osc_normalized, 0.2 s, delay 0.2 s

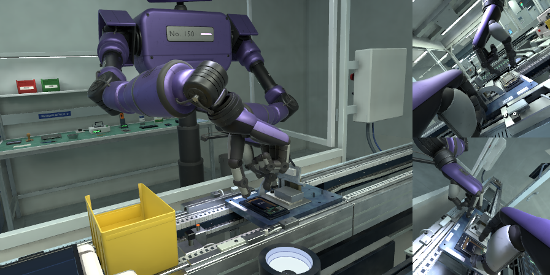R 878 -207 92, 0 3 -100, 0 100 3, 28, tips 26 44 217, 26 120 219, 11 76 130, -17 70 115, -37 68 104. L 777 -57 37, 48 3 -88, -87 -8 -48, 0, tips 37 -77 140, 30 -85 218, 11 -76 130, -17 -70 116, -39 -68 104. Camera 1510 -704 397, -86 47 -19, 49 87 -7

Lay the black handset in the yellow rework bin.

[-0.001, 0.014, -0.019, 0.000, 0.000, 0.000, 0.66, 0.000, 0.000, 0.000, 0.000, 0.000, 0.000, 0.000, 0.000, 0.000, 0.000, 0.000, 0.000, 0.000, 0.000, 0.000, 0.000, 0.000, 0.000, 0.000, 0.000, 0.000, 1.00, 0.000, 0.000, 0.000, 0.000, 0.000, 0.000, 0.000, 0.000, 0.000, 0.000, 0.000, 0.000, 0.000, 0.000, 0.000]
